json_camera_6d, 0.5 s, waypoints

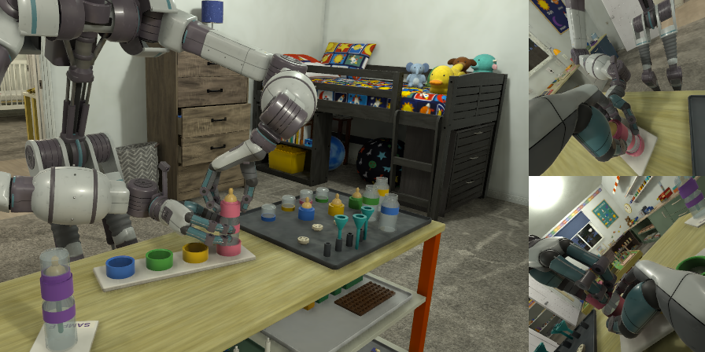R -93 124 1153, 96 25 16, 8 27 -96, 42, tips 21 26 153, 30 88 155, 6 89 154. L -82 68 1146, -5 97 26, 100 6 -3, 38, tips 22 -28 153, 30 -86 155, 6 -88 154. Base. Camera 509, 4 -96 -27
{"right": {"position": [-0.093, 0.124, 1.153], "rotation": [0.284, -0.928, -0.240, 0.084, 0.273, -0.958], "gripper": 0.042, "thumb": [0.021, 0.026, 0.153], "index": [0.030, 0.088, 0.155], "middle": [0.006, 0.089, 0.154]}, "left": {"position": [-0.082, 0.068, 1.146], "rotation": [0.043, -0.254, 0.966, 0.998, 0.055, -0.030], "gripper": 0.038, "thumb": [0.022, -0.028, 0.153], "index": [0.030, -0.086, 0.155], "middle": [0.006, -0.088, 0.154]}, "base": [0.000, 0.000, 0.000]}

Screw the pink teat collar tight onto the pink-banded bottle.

{"right": {"position": [-0.092, 0.125, 1.154], "rotation": [0.282, -0.929, -0.239, 0.088, 0.273, -0.958], "gripper": 0.027, "thumb": [0.024, 0.062, 0.142], "index": [0.029, 0.063, 0.148], "middle": [0.006, 0.077, 0.150]}, "left": {"position": [-0.078, 0.068, 1.144], "rotation": [0.867, -0.100, 0.488, 0.496, 0.254, -0.830], "gripper": 0.024, "thumb": [0.024, -0.063, 0.142], "index": [0.030, -0.062, 0.148], "middle": [0.006, -0.075, 0.150]}, "base": [0.000, 0.000, 0.000]}
